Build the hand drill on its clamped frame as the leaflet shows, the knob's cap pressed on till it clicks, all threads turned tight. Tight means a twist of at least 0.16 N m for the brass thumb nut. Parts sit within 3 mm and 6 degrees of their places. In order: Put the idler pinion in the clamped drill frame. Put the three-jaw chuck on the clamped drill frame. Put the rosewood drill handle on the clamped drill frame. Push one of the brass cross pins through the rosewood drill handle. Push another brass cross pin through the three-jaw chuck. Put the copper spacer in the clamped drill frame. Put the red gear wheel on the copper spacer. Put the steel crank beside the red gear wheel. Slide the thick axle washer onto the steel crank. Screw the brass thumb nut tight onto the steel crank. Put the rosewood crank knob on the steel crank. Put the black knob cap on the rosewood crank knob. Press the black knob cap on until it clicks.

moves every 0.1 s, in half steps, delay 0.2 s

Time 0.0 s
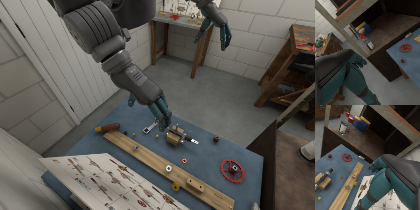C547 R496571308500600500586500449096t515488623i521606624m504606625r487607622e421461358 L556561393499600501414499551096t515512623i521394624m504394625r487393622e582517483

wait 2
R501498499499500499500
R503496497499500496500
R503494494497500491500
R504492493498500489500
R506490492495500486500
R506488489493500484500
R506486486494502481500
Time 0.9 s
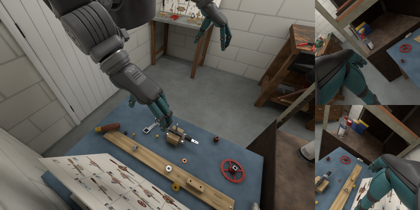C547 R497570307505600498586495449096t515488623i521606624m504606625r487607622e418463358 L556561393499600501414499551096t515512623i521394624m504394625r487393622e582517483

R506486483492502480500
R508488482489504480500e458534493
R508490482489506480500e455540490
R506492480488508481500e452550487
R506496480488508484500e454556486
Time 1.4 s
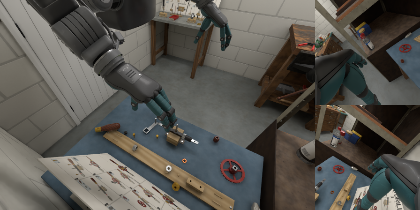C547 R499566303523597490582476449096t515488623i521606624m504606625r487607622e405472356 L556561393499600501414499551096t515512623i521394624m504394625r487393622e582517483

R508502485489508488500e458560484
R509508489490508490500e462564483
R512516495492506494500e468568480
R515522502496506498500e475570479
R521526511498502504500e484570477
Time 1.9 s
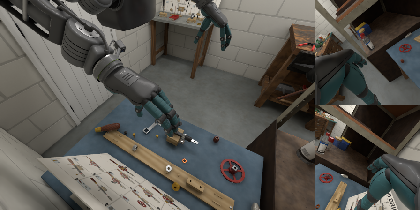C547 R502566299533592480575461446096t515488623i521606624m504606625r487607622e395488352 L556561393499600501414499551096t515512623i521394624m504394625r487393622e582517483

R525532521500498508500e490570474
R529536534502492511500e495570474
R535536547504486516500e507568472
R539536557506480519500e517564471
R541532568506474521500e524558470
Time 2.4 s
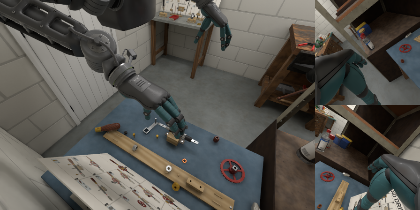C547 R507573303529594480577465446096t515488623i521606624m504606625r487607622e393503346 L556561393500600501414499551096t515512623i521394624m504394625r487393622e582517483

R542528578505466520500e528552471
R542520584505462520500e531546471
R539516586506458519500e534542471
R535508590505454517500e539534475
R531504592502450514500
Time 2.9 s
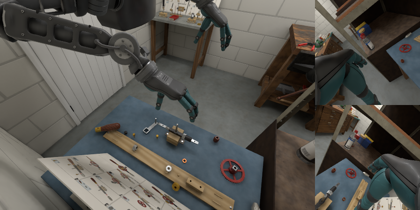C547 R518582324514599492594484470096t515488623i521606624m504606625r487607622e400520337 L556561393500600501414499551096t515512623i521394624m504394625r487393622e582517483

R525498589501450513500
R520496583502452511500
R516492576501454510500
R509490568501456507500
R506490560501460504500
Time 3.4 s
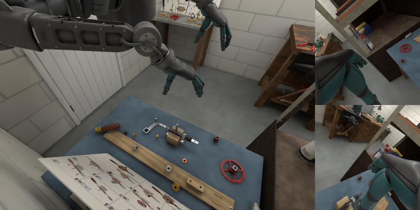C547 R524582347504600498599497513096t515488623i521606624m504606625r487607622e411525332 L556561393500600501414499551096t515512623i521394624m504394625r487393622e582517483

R504490551501466504500e527496488 Le499500501
R501492543500472503500e524492488
R500492533500478503500e520496492
R499498523500484503500e513502493
R501496513500490500500
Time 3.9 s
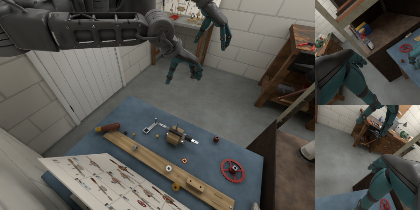C547 R525579361500600498590501543096t515488623i521606624m504606625r487607622e417525329 L556561393500600501414499551096t515512623i521394624m504394625r487393622e582517483

hold
R499500501
hold
hold
hold
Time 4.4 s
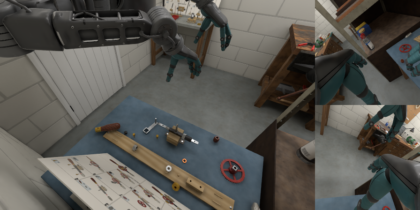C547 R525579363500600498587501549096t515488623i521606624m504606625r487607622e418525329 L556561393500600501414499551096t515512623i521394624m504394625r487393622e582517483

B500499496
B500498488
B500496478
B500493468
B500491459
B501490451
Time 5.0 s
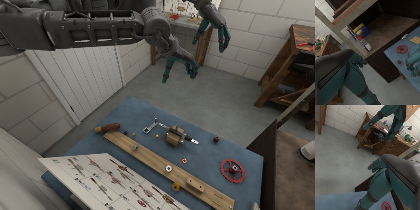C547 R518579359500600498590501544096t515488623i521606624m504606625r487607622e409525331 L551561387500600501417499555096t515512623i521394624m504394625r487393622e582517475

B501488444
B501486437
B503485430
B504484424
B504483421
